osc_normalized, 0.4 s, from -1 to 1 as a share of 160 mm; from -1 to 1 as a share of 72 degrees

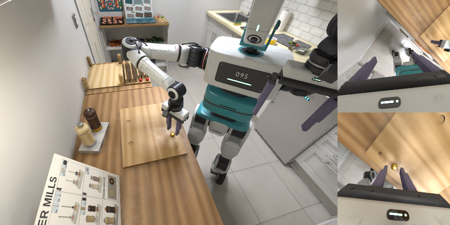R 311 -218 69, 0 0 -100, -24 -97 0, 45. L 345 140 382, 0 0 -100, 0 -100 0, 128. Base. Camera 790 -38 719, -64 -28 -71, -44 90 4

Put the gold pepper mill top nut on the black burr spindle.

[-0.004, -0.003, -0.201, 0.000, 0.000, 0.000, 0.29, 0.000, 0.000, 0.000, 0.000, 0.000, 0.000, -1.00, 0.000, 0.000, 0.000]
